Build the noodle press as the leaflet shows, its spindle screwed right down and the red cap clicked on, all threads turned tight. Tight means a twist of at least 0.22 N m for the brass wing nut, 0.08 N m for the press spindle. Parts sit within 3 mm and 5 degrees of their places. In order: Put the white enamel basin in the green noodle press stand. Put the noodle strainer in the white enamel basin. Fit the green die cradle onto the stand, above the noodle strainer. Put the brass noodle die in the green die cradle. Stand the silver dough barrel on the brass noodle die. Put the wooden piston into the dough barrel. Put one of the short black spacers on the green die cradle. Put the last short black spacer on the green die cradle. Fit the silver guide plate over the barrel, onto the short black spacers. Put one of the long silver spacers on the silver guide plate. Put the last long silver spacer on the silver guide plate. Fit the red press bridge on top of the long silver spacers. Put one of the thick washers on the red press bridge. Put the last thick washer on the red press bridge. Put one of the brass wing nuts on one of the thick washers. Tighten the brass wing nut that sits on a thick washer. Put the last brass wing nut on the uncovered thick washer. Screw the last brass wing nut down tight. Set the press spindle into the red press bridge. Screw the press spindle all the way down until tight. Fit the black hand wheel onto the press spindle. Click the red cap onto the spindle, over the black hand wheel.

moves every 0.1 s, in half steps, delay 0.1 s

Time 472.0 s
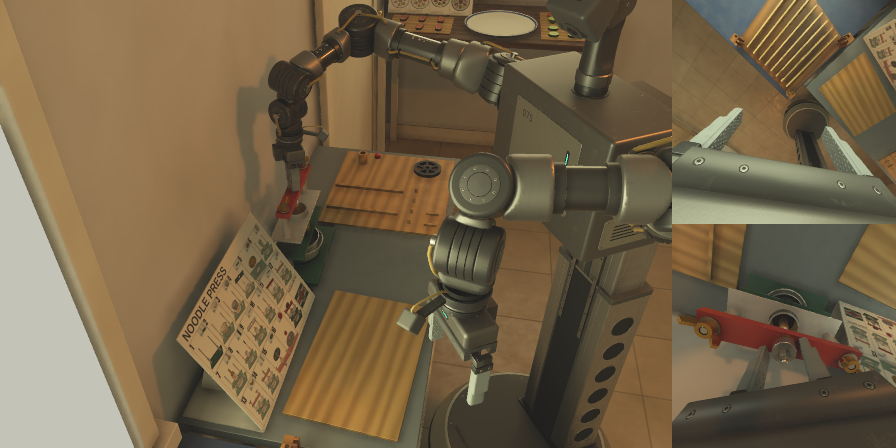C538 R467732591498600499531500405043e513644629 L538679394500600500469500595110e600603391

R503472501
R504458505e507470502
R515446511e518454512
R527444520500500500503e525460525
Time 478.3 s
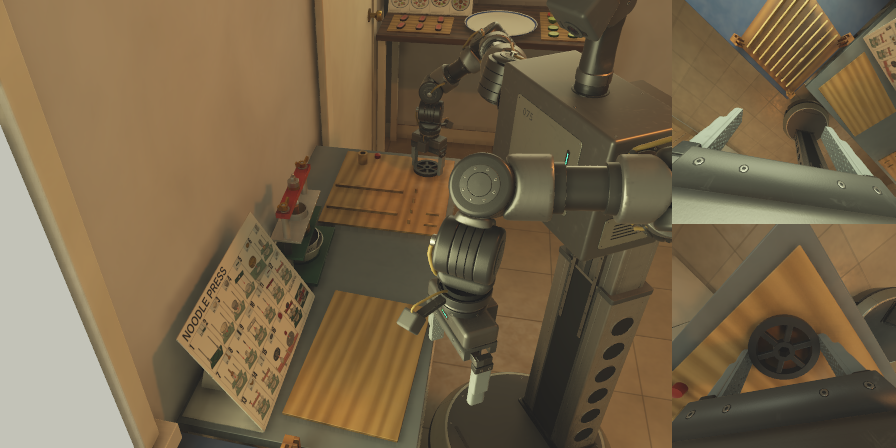C538 R571790694500600500576500435091e611676675 L538679394500600500469500595110e600603391

R484446481
R472442468
R457444450
R445452436
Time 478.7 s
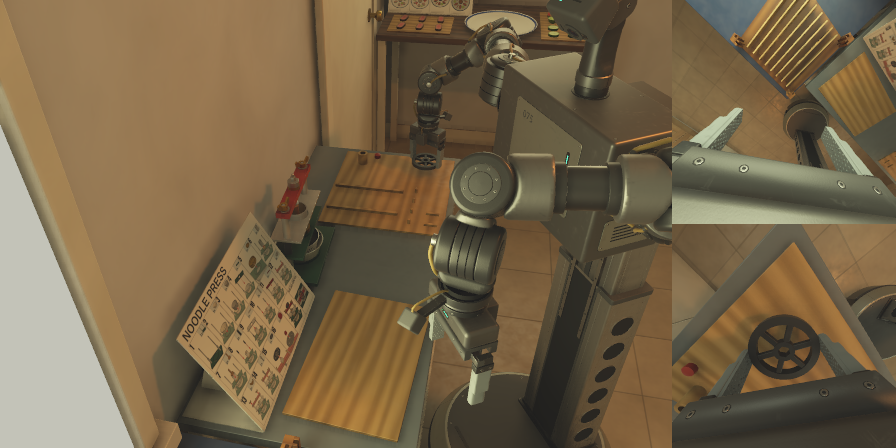C538 R567779689500600500576500435091e612670675 L538679394500600500469500595110e600603391

R434464423
R427472417
R426472413
R426468413
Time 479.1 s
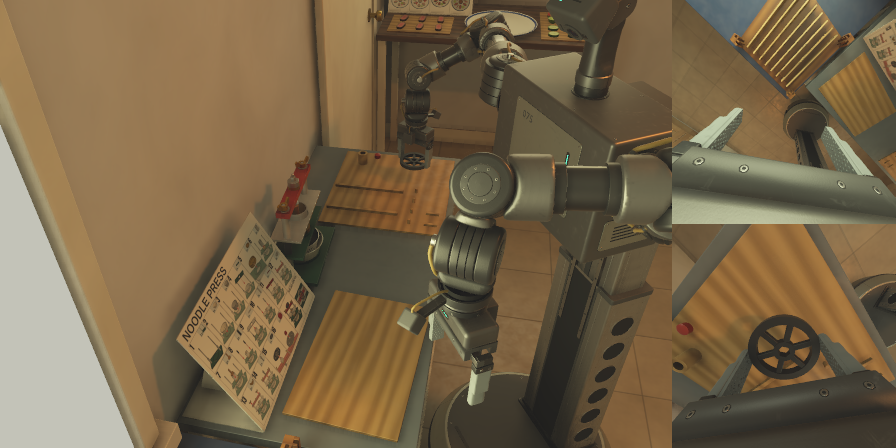C538 R554772674500600501576500435091e602668677 L538679394500600500469500595110e600603391

R428462414
R430458418
R430452420
R431448422e409474492
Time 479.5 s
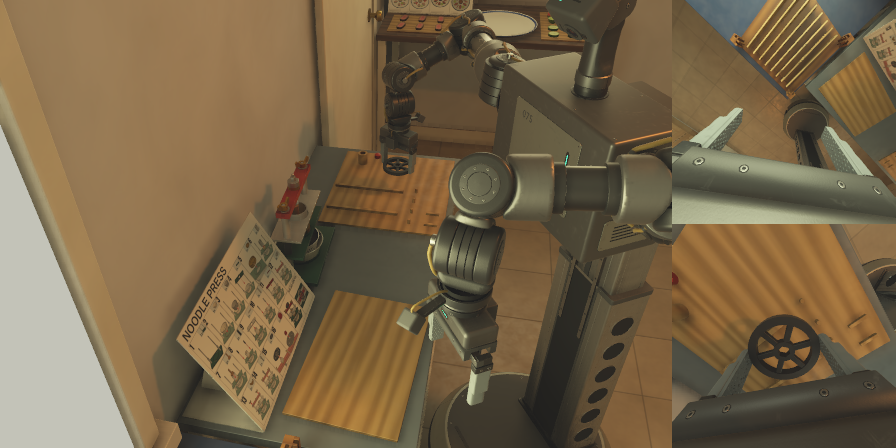C538 R539764657500600501576500435091e586666677 L538679394500600500469500595110e600603391

R431446422
R434444423
R430440424
R431438428
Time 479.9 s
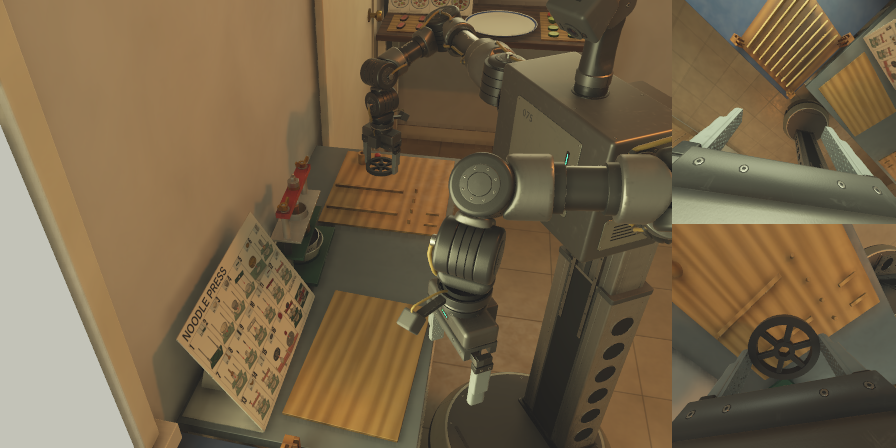C538 R525753642500600500576500435091e568662674 L538679394500600500469500595110e600603391

R431438428
R431438428
R429438429e411466457 Le500498500
R428438429500498500500e411452449
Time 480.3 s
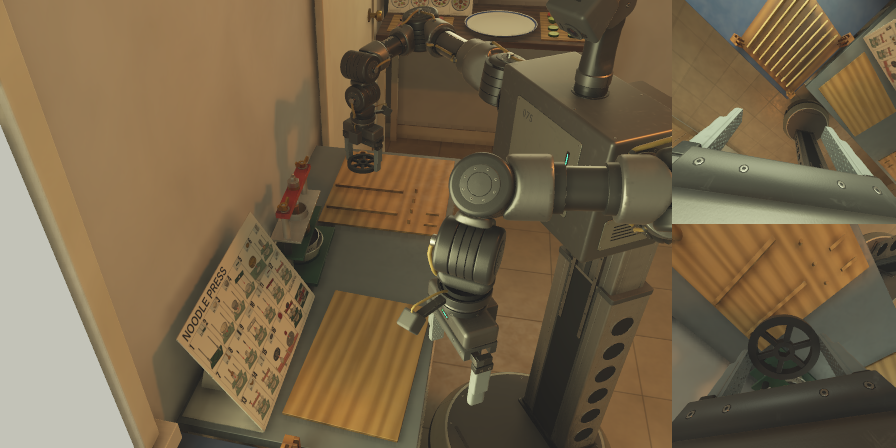C538 R511740628500600500576500435091e550658667 L538679394500600500469500595110e600603391

R426438430e416434445
R426440430e419428435
R424442431e426428430
R422446432e432430425
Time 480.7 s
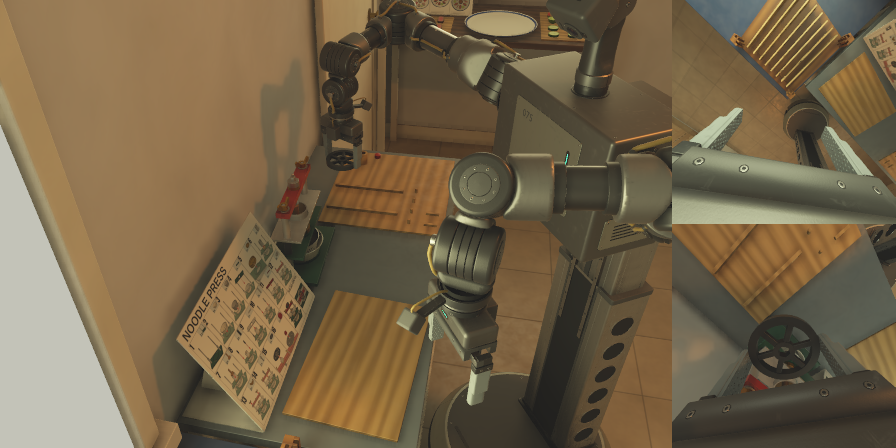C538 R496728614500600500576500435091e534644654 L538679394500600500469500595110e600602391

R418456433e434442418
R416464432e437454415
R417478436
R424488443
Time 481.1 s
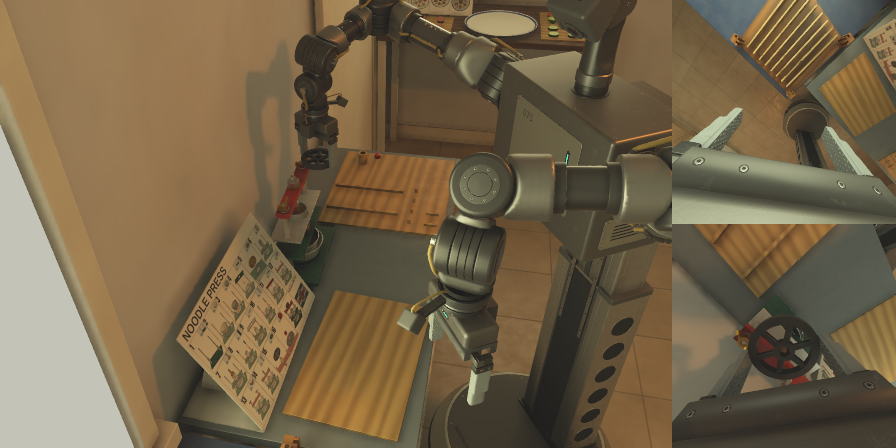C538 R482721602501600500576500435091e524636642 L538679394500600500469500595110e600602391

R440500457
R456506470
R472508483
R486506492
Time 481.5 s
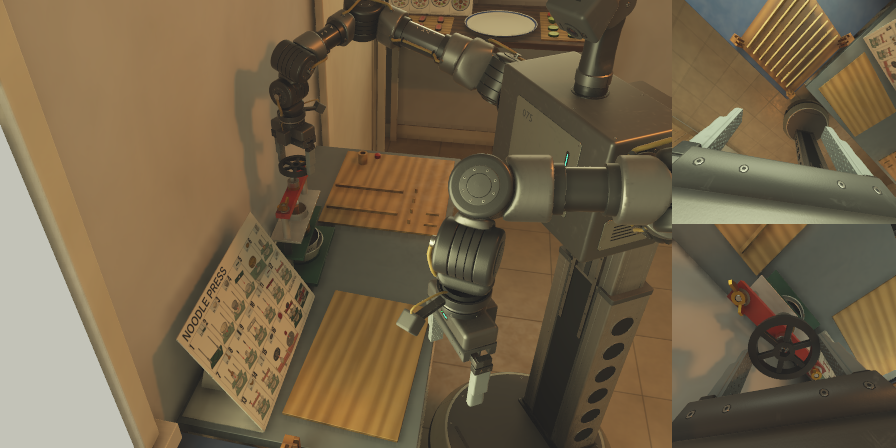C538 R468720592501600500576500435091e514635627 L538679394500600500469500595110e600602391

R495504498
hold
hold
hold
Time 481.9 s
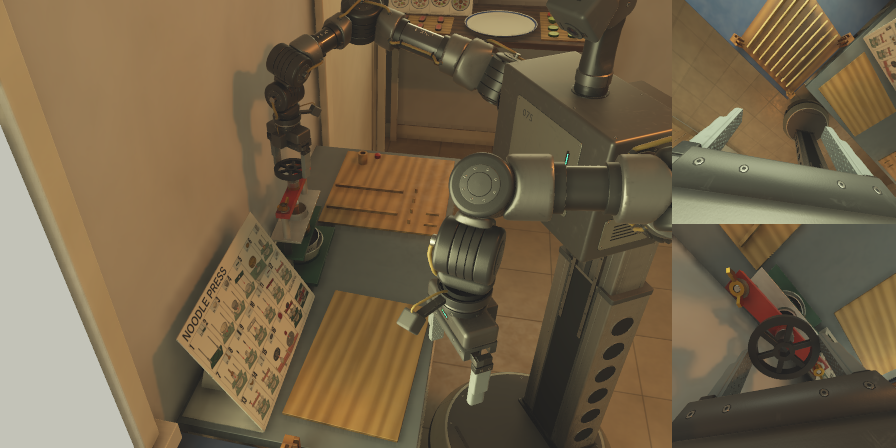C538 R467721591500600500576500435091e514635627 L538679394500600500469500595110e600602391

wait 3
R500502500
R502504499502500499500
R503508501
R503510501
R500512500
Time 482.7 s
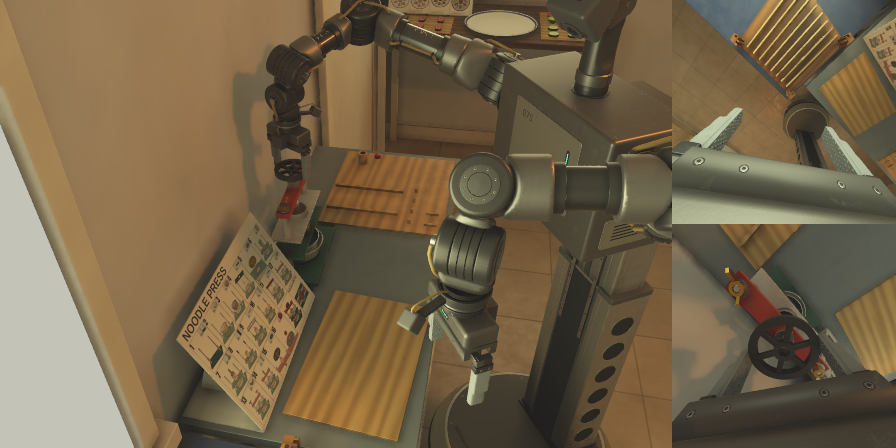C538 R467722592500600501576500435091e513636626 L538679394500600500469500595110e600602391

R500512500
R500512500
R502512499
R502512499
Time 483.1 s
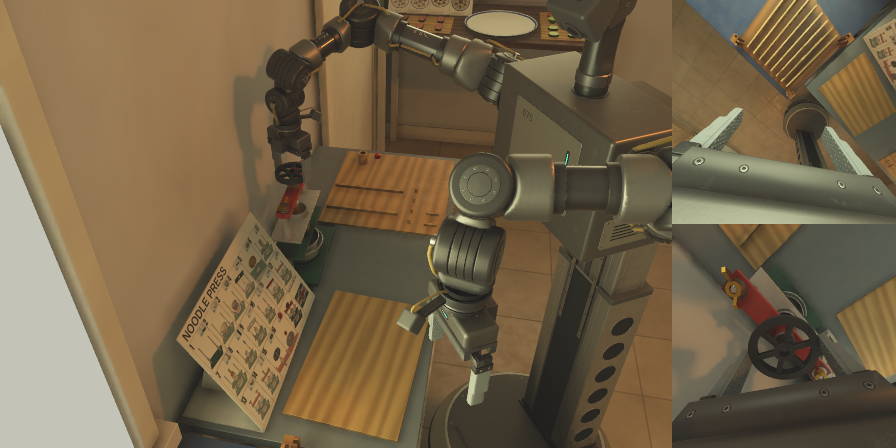C538 R467725592501600501576500435091e513637626 L538679394500600500469500595110e600602391

R500512500
R500512500
R500512500
R500510500
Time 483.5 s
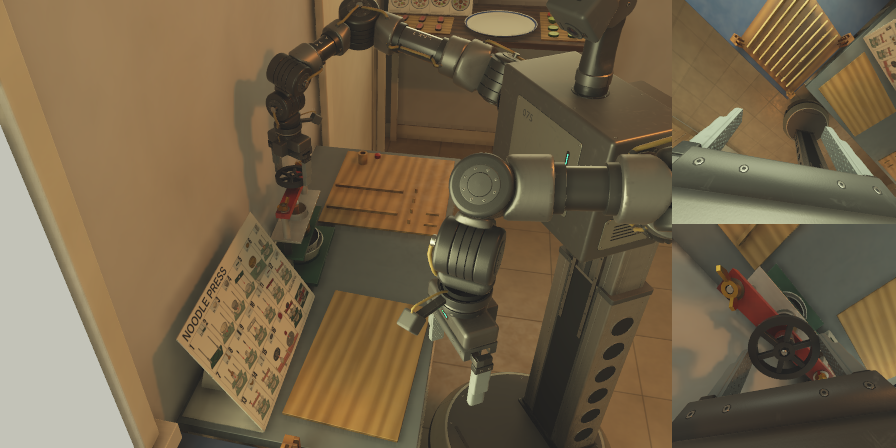C538 R467727591501600501576500435091e513639626 L538679394500600500469500595110e600602391

hold
hold
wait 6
R500500500500500500513
hold
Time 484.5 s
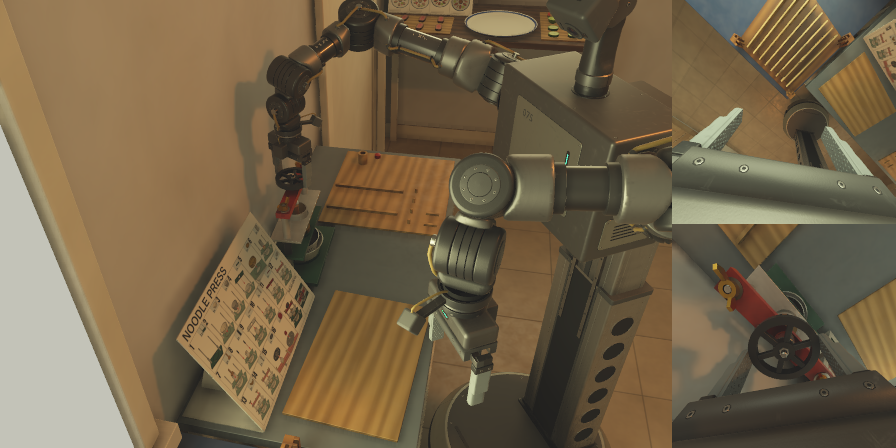C538 R467728591500600501576500435091e513639626 L538679394500600500469500595110e600602391

hold
hold
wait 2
R502496499
R502492499
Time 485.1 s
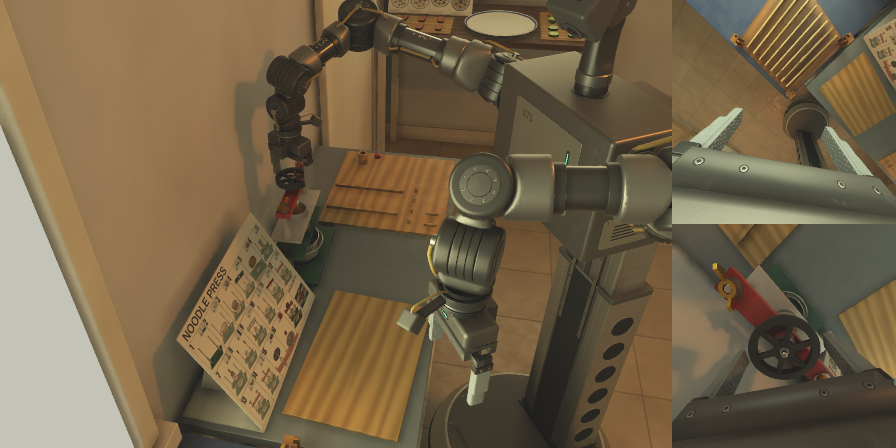C538 R467728591500600501576500435104e513639626 L538679394500600500469500595110e600602391

R501482502
R502466506
R505454513500500500497
R513450527
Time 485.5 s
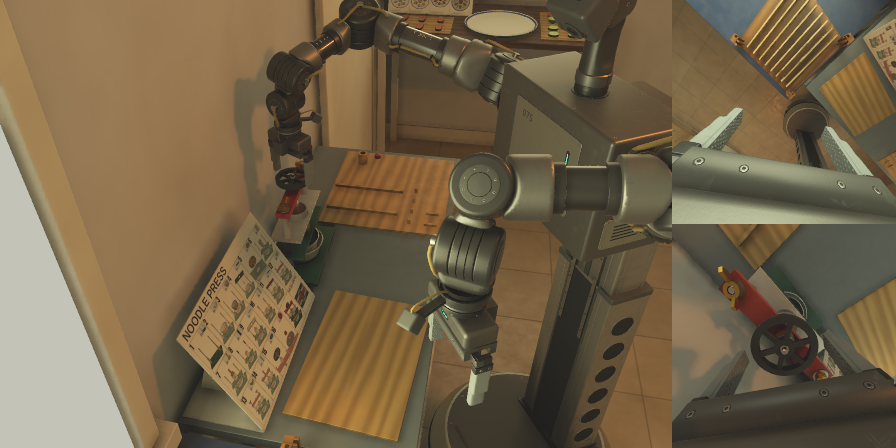C538 R467723592500600501576500435104e514636628 L538679394500600500469500595110e600602391

R519456544e528472534
R527476565499500498497e536482548
R533502579499500498492
R537528591
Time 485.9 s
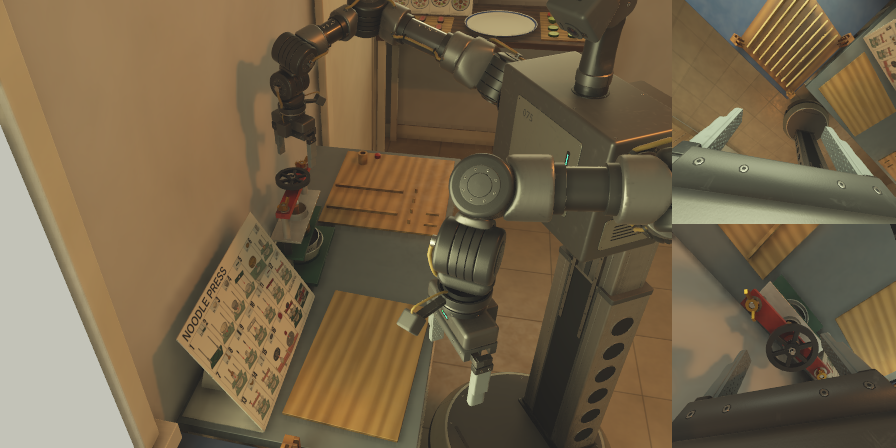C538 R472716602501600501576500435093e521633637 L538679393500600500469500595110e600602391

R537546595500500500495
R537558595
R538562593500500500494
R537562591
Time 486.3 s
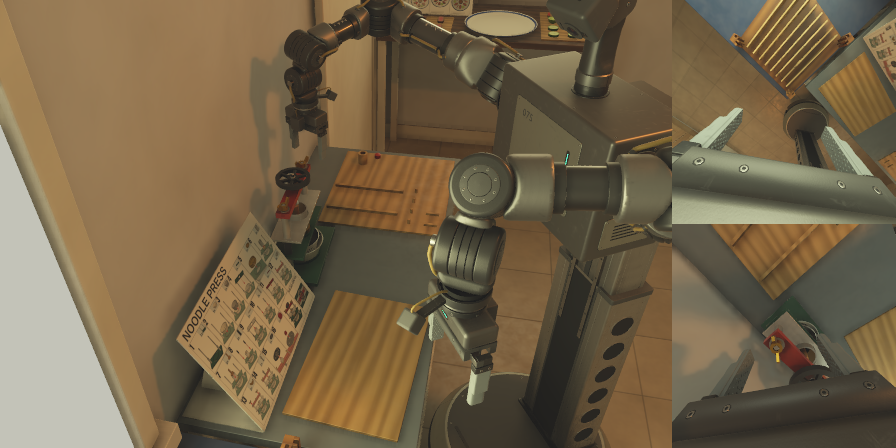C538 R479726621501600500576499435082e531642651 L538679394500600500469500595110e600602391

R537562591500500500495
R538564593
R538562593501502502495
R540562592
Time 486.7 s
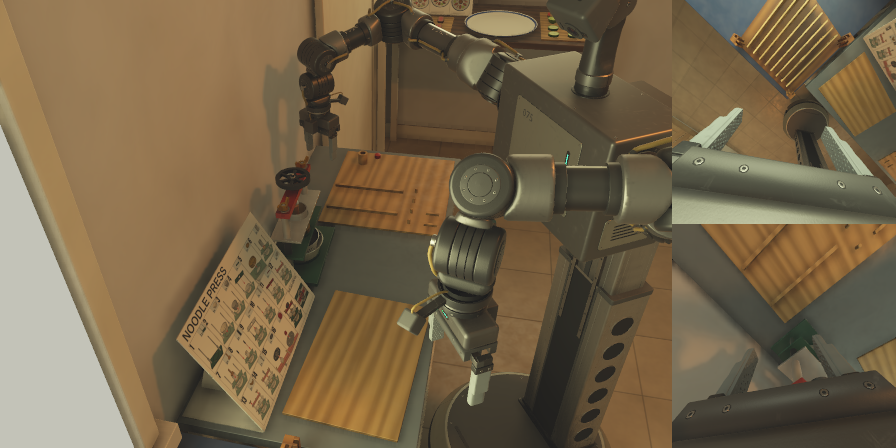C538 R487739639501600500576499435072e541651661 L538679394500600500469500595110e600602391

R540560592501500502495e551546536
R542558593500500500500e549542532
R543556595500500500494e545534528
R542554593e542526520
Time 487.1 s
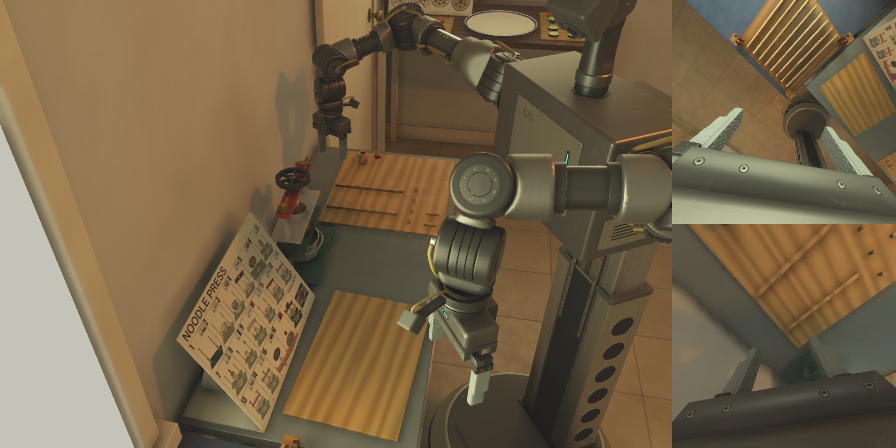C538 R495751658501600500576499435061e551659667 L538679394500600500469500595110e600602391

R545552594501500502495
R548550595
R550546596502502499495
R550544596
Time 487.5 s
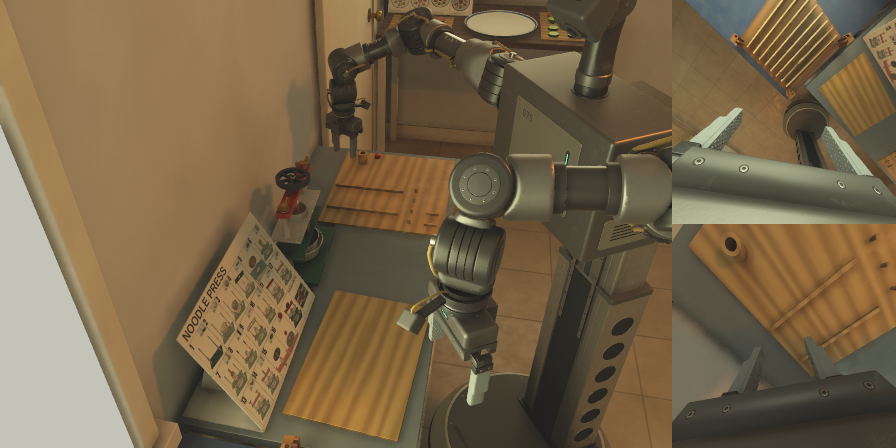C538 R504761676500600500576500435051e558662670 L538679394500600500469500595110e600602391

R552544596500500500495
R555542597501500502500
R556538594501500502495
R559538591
